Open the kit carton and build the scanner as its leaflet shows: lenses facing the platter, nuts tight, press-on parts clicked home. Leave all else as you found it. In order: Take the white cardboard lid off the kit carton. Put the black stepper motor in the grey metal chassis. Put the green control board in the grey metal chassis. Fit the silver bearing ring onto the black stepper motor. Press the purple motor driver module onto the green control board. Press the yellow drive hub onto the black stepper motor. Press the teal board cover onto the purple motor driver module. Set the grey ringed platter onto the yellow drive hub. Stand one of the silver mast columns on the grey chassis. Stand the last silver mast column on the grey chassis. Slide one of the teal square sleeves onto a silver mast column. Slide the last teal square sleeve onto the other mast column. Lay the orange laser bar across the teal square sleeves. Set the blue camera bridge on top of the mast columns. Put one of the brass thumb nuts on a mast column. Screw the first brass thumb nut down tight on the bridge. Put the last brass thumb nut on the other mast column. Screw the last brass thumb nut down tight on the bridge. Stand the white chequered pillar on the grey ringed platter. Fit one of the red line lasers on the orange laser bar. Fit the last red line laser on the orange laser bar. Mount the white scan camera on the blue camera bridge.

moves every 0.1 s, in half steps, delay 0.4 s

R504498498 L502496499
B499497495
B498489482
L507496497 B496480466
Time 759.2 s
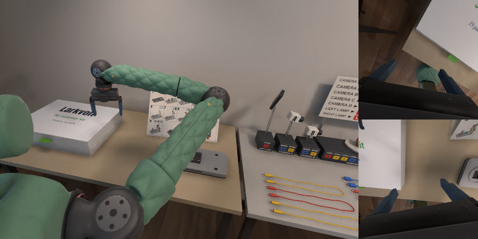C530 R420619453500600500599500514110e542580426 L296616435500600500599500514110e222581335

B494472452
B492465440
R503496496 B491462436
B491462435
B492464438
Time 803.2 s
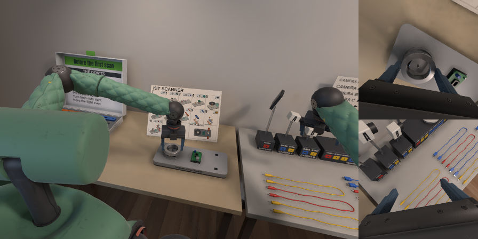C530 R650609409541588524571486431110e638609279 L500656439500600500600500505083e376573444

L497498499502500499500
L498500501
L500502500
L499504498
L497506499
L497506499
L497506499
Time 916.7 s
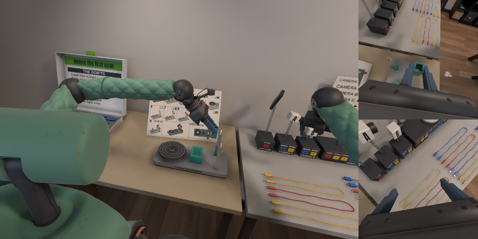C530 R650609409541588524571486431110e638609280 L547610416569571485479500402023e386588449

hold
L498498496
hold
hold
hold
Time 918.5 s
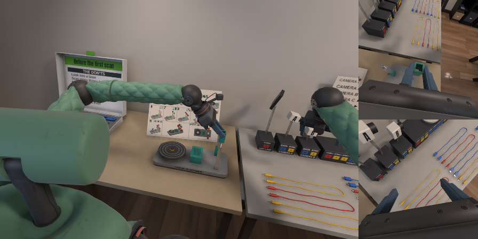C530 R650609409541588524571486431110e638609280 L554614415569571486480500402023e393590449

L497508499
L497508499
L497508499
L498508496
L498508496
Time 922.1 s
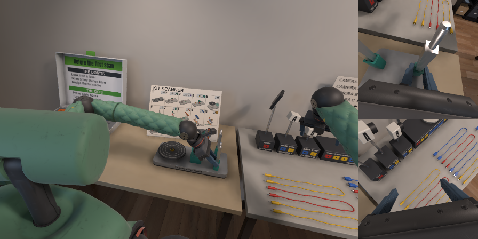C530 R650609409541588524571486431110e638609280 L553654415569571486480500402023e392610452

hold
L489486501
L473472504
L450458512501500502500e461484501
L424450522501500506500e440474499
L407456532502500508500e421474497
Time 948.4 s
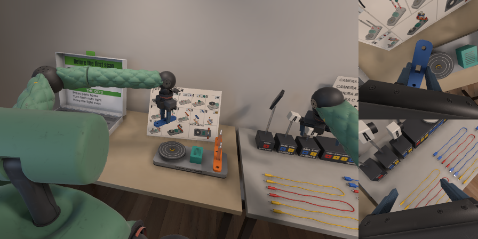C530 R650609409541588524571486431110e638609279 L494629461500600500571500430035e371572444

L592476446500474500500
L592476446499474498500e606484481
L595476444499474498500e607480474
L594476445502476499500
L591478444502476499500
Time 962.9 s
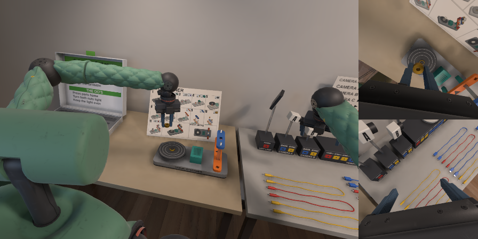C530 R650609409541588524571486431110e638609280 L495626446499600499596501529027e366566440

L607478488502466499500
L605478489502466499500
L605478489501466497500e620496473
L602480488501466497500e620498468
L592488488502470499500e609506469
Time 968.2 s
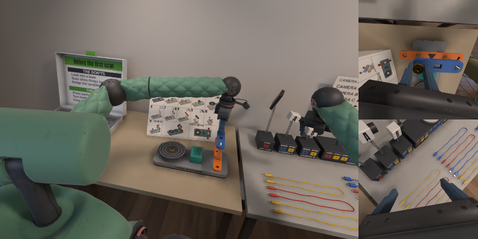C530 R650609409541588524571486431110e638609280 L557625441500600501445500417027e431584439

L497500499500608500500
L497500499500608500500e517522499
L497500499500608500500
L496500497500610500500
L496500497500608500500e519522498
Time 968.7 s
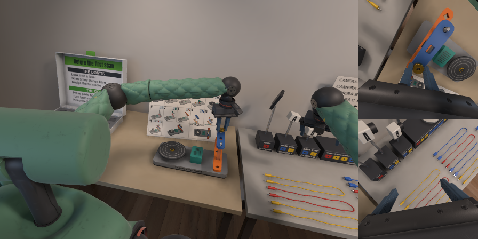C530 R649609409541588524571486431110e638609280 L557625441500600501400500504027e431589440

L497500499500600500500
L497500499500564500500
hold
L496500497500504500500
hold
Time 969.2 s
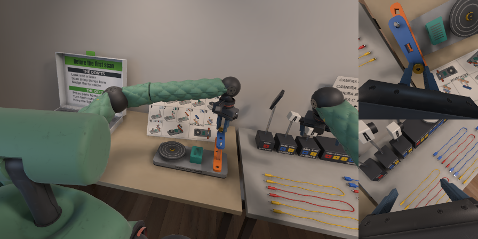C530 R650609409541588524571486431110e638609280 L557625441501600500442500581027e432592441

L497496499
hold
hold
hold
L496496497500500500510
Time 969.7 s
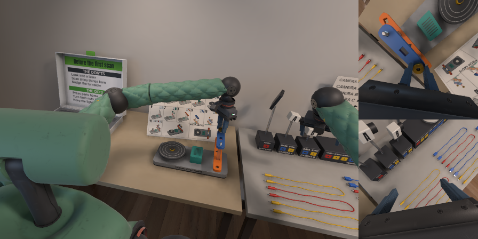C530 R650609409541588524571486431110e638609280 L557625441501600500458500591027e432593441

L496496497500500500508
hold
hold
L497498499500496500500
L497498499500462500500
L499500498500420500500e513500494
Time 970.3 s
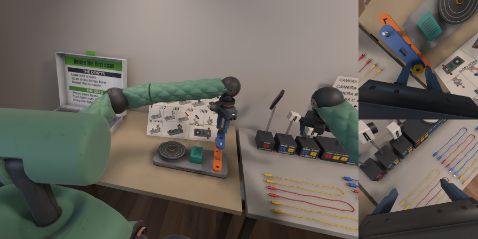C530 R650609409541588524571486431110e638609280 L557625441500600500458500591035e432593441

L498500496500398500500
L496498497500394500500e513494494
L497496499500390500500
L497496499500392500500e510490493
L497498499500390500500
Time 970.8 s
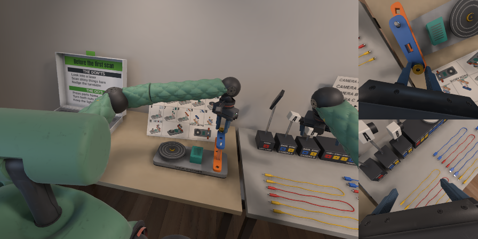C530 R650609409541588524571486431110e638609280 L558626441500600500427500568035e432593441

L497496499500390500500
L496496497500392500500e516490492
L496496497500390500500
L497496499500392500500e514488491
L497498499500390500500
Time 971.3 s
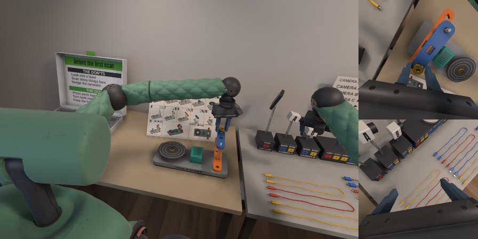C530 R650609409541588524571486431110e638609280 L557626441500600500407500463035e432589440

L497496499500390500500e514488491
L496496497500394500500
L496496497500392500500e514486491
L496496497500390500500
L497494499500390500500e515488491
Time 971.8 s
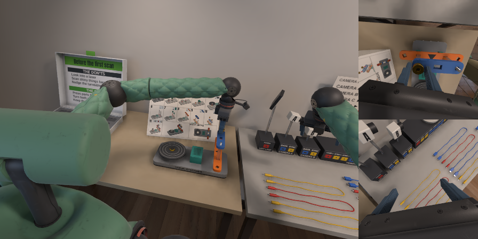C530 R650609409541588524571486431110e638609280 L557626441500600500483500401035e431583439

L497498499500392500500e515486489
L499496498500390500500
L499496498500392500500e515484489
L496496497500390500500
L495496498502392499500e512480488
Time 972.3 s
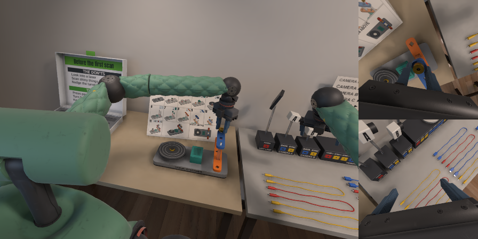C530 R650609409541588524571486431110e638609280 L557626441499600500576500435035e430577437

L496498497502392499500
L497496499500390500500e517478483
L499496498499392498500
L497496499500396500500e517478483
L497496499500426500500
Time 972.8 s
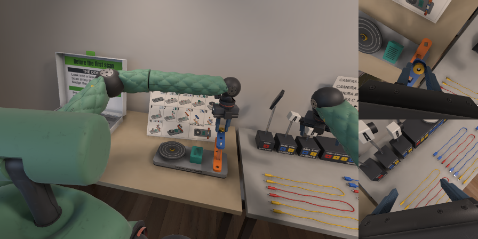C530 R649609409541588524571486431110e638609280 L557626440500600500598500521035e430571435

L497496499502470499500
L497498499
hold
hold
hold
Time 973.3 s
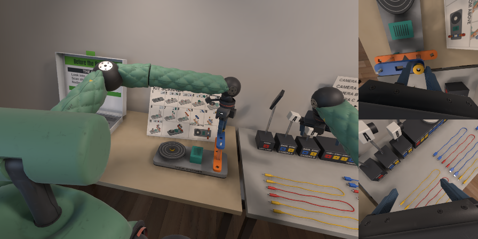C530 R650609409541588524571486431110e638609280 L557626441500600500550500586035e430562432

L498496496
hold
hold
L496496497
hold
hold
L497496499500500500486
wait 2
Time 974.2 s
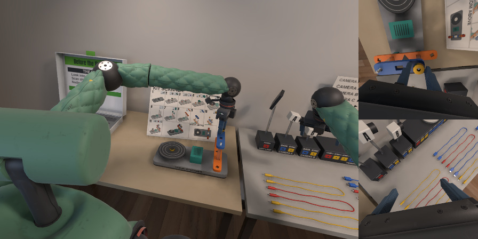C530 R650609409541588524571486431110e638609280 L558626440500600500551500586035e430562431

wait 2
L496498497500500500493
L496498497500516500504
L497498499500558500500
L497498499498594501500e515544513
L497498499498610501500
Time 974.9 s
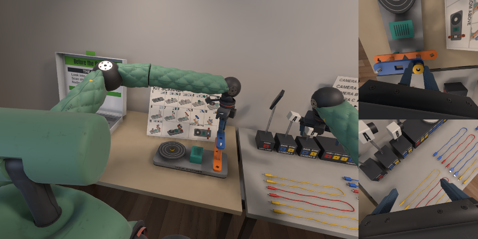C530 R650609409541588524571486431110e638609280 L557625440500600500550500586026e430562431

L496498497500608500500e517544512
L496498497499608498500
L496498497500608500500e517540508
L497498499500610500500
L499498498500610500500e518536505
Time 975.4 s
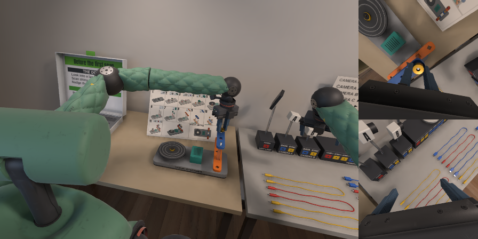C530 R650609409541588524571486431110e638609280 L558625440500600500594500533027e430568434

L499498498500608500500
L498498496500610500500e520534504
L496498497500608500500
L496498497500610500500e517532503
L496498497498612501500
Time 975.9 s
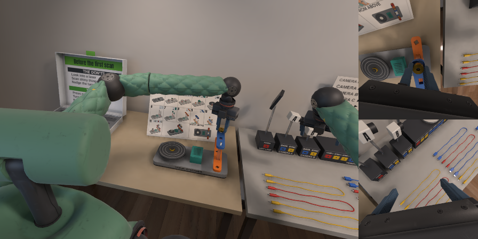C530 R650609409541588524571486431110e638609280 L557626440500600500577500437027e430576437

L496498497498608501500e516530501
L497498499498608501500
L498498496500610500500e518528500
L498498496500608500500
L496498497498610501500e517524499
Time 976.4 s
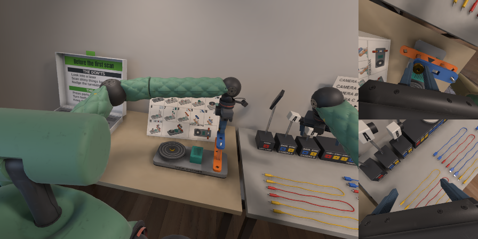C530 R650609409541588524571486431110e638609280 L557626440500600501477500403026e431584439

L497498499498610501500
L497498499500608500500e517522499
L496498497500608500500
L496498497500610500500e513520499
L497498499500608500500
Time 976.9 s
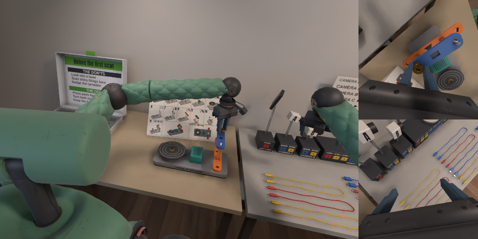C530 R650609409541588524571486431110e638609280 L558626440500600500404500471026e432589440

L499498498500608500500e516520497
L499498498500610500500
L498498496499592498500
L496498497499550498500e514512498
hold
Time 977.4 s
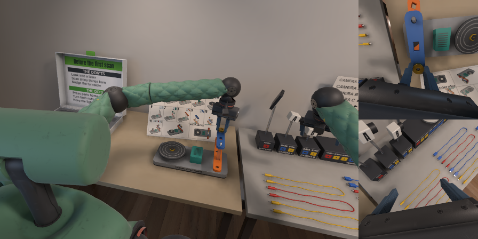C530 R649609409541588524571486431110e638609280 L557626440500600500425500566026e432592441

hold
L497498499500500500500
hold
hold
L498498496500500500510
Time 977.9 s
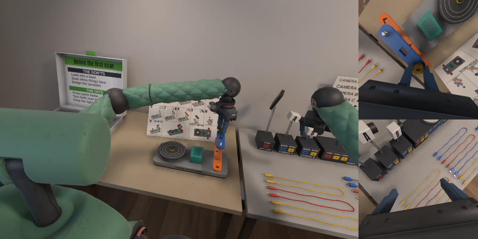C530 R649609409541588524571486431110e638609280 L557626440500600500459500591026e432594441

L498498496500500500508
hold
hold
L497496499500484500500
L497496499500442500500
L496496497500406500500e513496494
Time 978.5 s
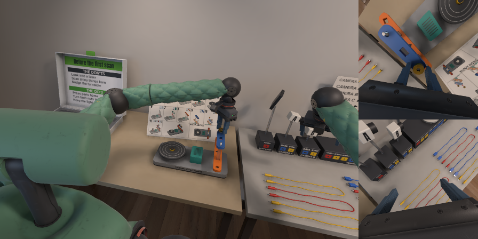C530 R650609409541588524571486431110e638609280 L558626440500600500459500591034e433594441

L496496497500392500500
L497496499500392500500e510490493
L497498499502392499500
L497496499502392499500
L496496497500392500500e515494493
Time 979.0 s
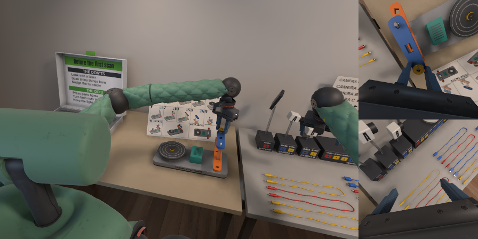C530 R650609409541588524571486431110e638609280 L558626440500600500427500568034e433593441

L497496499500392500500
L497496499500390500500e512488492
L497496499500390500500
L496496497500392500500e512490492
L496498497500390500500
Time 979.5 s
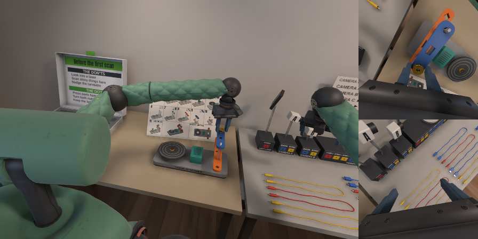C530 R650609409541588524571486431110e638609280 L558626440500600500407500464034e432588440

L497496499502392499500e512488492
L497496499502390499500
L496496497499392498500e512488492
L497498499499390498500
L497494499500390500500e515484489
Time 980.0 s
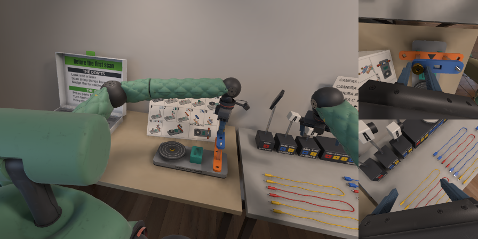C530 R650609409541588524571486431110e638609280 L558626440499600500483500401034e431583439

L497496499500390500500
L498496496500390500500e516482488
L496498497500392500500
L496496497500390500500e514482487
L497496499500390500500
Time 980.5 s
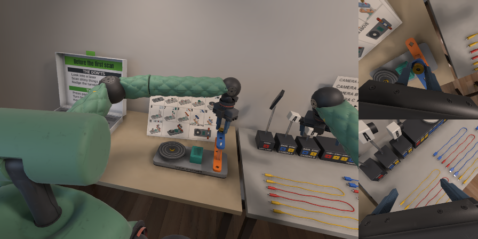C530 R650609409541588524571486431110e638609280 L557626440500600500568500426034e431578438

L499494498501392497500e514480487
L497498499502392499500
L496496497500390500500e517476483
L496498497500408500500
L497494499502452499500
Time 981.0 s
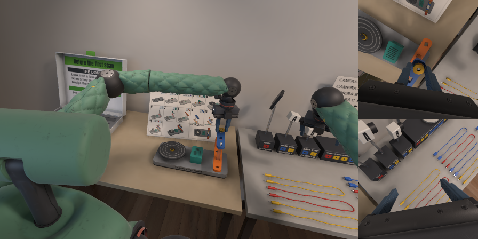C530 R650609409541588524571486431110e638609280 L558626440500600499595501530034e430569435

L497496499499486498500
hold
L497498499500500500500
hold
L496496497500500500486
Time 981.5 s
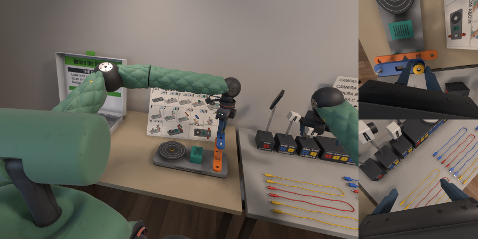C530 R650609409541588524571486431110e638609280 L558626440500600500551500586034e430564432

hold
hold
hold
L497496499500518500493
L499496498500560500504e518528505
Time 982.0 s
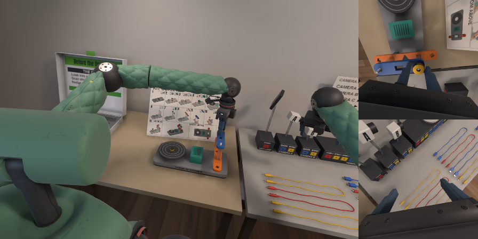C530 R650609409541588524571486431110e638609280 L557626440500600499551500586026e430564432

L497496499500594500500
L496496497502606499500e517542512
L496498497500608500500
L499498498500608500500e517540508
L499498498500610500500
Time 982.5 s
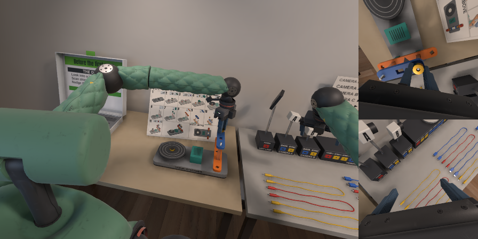C530 R650609409541588524571486431110e638609280 L558626440500600499580501560026e430567434

L498496496499608498500e517538508
L496496497499610498500
L496496497499610498500e516536506
L497498499500610500500
L499496498500608500500e519532502
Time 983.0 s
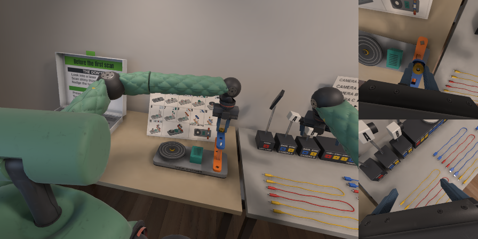C530 R650609409541588524571486431110e638609280 L558626440499600500596501473026e430574436

L499498498500608500500
L496498497500608500500e516528501
L496496497500610500500
L496498497498608501500e518528500
L496498497498610501500
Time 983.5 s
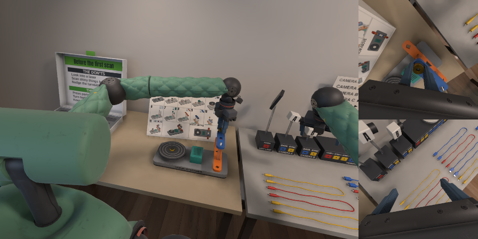C530 R650609409541588524571486431110e638609280 L558626440500600500527500404026e431581439

L496498497500610500500e518528500
L496498497500610500500
L499498498498608501500e521522497
L499498498498610501500
L496498497500610500500e519520498
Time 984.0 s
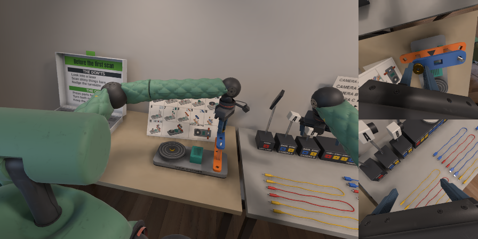C530 R650609409541588524571486431110e638609280 L557626440500600501424500435026e431588440

L496498497500610500500
L497498499500610500500e514520498
L497498499499608498500
L496498497499610498500e513518499
L498498496500592500500
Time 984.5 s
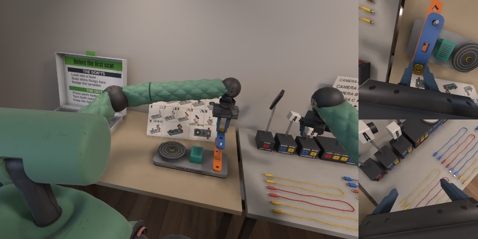C530 R650609409541588524571486431110e638609280 L557626440500600500402500521026e432591441

L498498496500550500500
hold
hold
L497496499499500498510
L497496499499500498509
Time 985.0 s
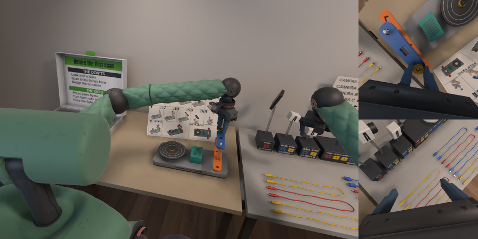C530 R650609409541588524571486431110e638609280 L557626440500600501459499591026e433594441

hold
hold
L498498496500498500500
L496498497500464500500
L497496499500420500500e513498494
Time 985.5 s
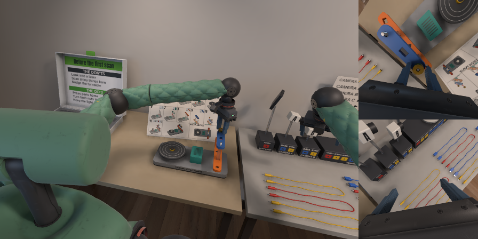C530 R650609409541588524571486431110e638609280 L557626440501600500459500591035e432594441

L497496499500398500500
L496496497500392500500e515492493
L496496497500390500500
L497496499500390500500e515494493
L497498499500390500500
L497496499500390500500e512488492
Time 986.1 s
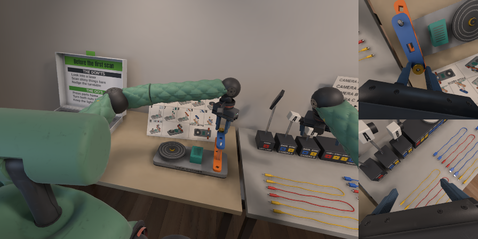C530 R650609409541588524571486431110e638609280 L558626440500600500415500553035e432592441

L497496499500390500500
L497496499500392500500e512490492
L498496496500392500500
L496494497502390499500e510490493
L497498499502390499500
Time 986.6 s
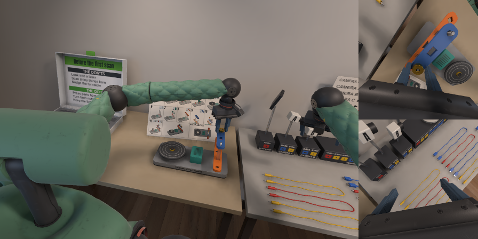C530 R650609409541588524571486431110e638609280 L557626440500600500407500464035e432589440

L497496499500392500500e514488491
L496496497500392500500
L496496497500392500500e511484490
L497498499499392498500
L497494499499392498500
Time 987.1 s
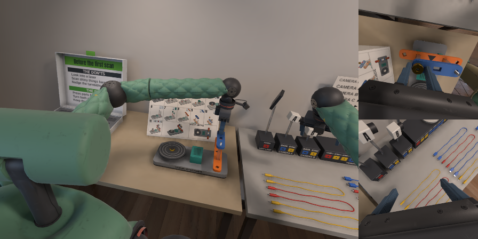C530 R650609409541588524571486431110e638609280 L557626440500600501483501401035e431585440

L497498499500390500500e513486490
L499496498500390500500
L498496496500392500500e512482488
L496496497500392500500
L496496500500392500500e514480487
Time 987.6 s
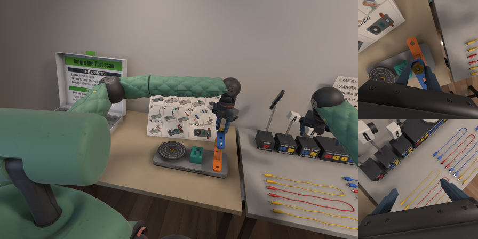C530 R650609409541588524571486431110e638609280 L557626440500600500575500433035e430579438

L497496499500390500500
L497496499502390499500e517480485
L499496498502396499500
L496496497500428500500e516488488
L496496497500468500500
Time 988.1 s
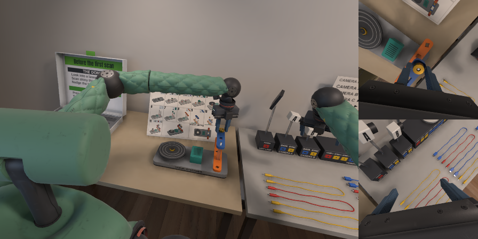C530 R650609409541588524571486431110e638609280 L557626440500600499592501539035e430569435

hold
L497498499
hold
hold
L498496496499500498485
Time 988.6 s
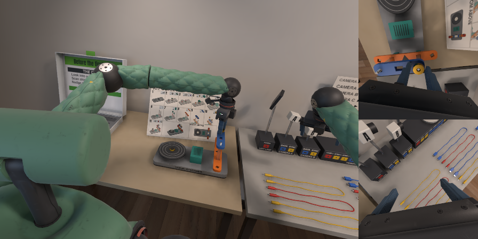C530 R650609409541588524571486431110e638609280 L557626440500600500551500586035e430564432

hold
hold
hold
hold
L497498499500502500493
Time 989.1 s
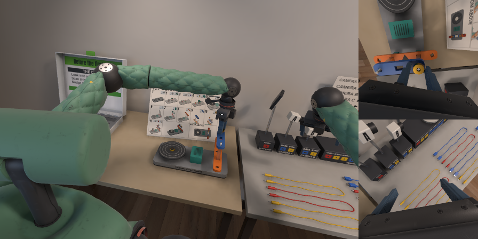C530 R650609409541588524571486431110e638609280 L558626440500600499551500586035e430565433

L497498499500518500504
L497498499502558499500
L497498499502594499500e516538510
L497498499500608500500
L497498499500610500500e518542509
L496498497500610500500
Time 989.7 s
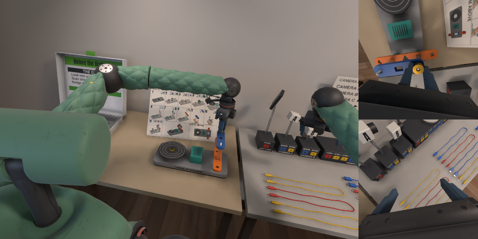C530 R650609409541588524571486431110e638609280 L558626440500600500567500575026e430567434

L496498497500608500500e517538508
L497498499499610498500
L497498499499610498500e516536506
L498498496500610500500
L498498496500608500500e519532502
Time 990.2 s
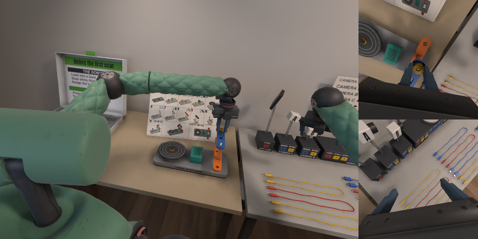C530 R650609409541588524571486431110e638609280 L557626440499600500600501493026e430573436

L499498498500612500500
L497498499497610499500e517534503
L496498497497608499500
L498498496499610498500e519530502
L498498496500612500500
